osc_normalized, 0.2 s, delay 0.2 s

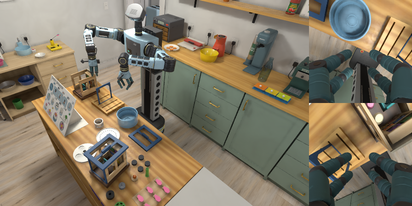R 470 -71 247, 1 1 -100, -54 -84 -2, 28, tips 19 -22 131, 19 22 131, -19 22 131, -19 -22 131. L 414 283 280, 0 0 -100, 43 -90 0, 28, tips 19 22 131, 19 -22 131, -19 -22 131, -19 22 131. Base. Camera 1090 1278 1100, -54 -55 -63, -73 68 4

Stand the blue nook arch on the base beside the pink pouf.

[0.063, 0.219, -0.049, -0.002, -0.006, 0.299, 0.49, 0.000, 0.000, 0.000, 0.000, 0.000, 0.000, 0.000, 0.000, 0.000, 0.000, 0.000, 0.000, 0.001, 0.003, -0.001, 0.000, 0.000, 0.000, 0.49, 0.000, 0.000, 0.000, 0.000, 0.000, 0.000, 0.000, 0.000, 0.000, 0.000, 0.000, 0.000, 0.000, 0.000, 0.000]
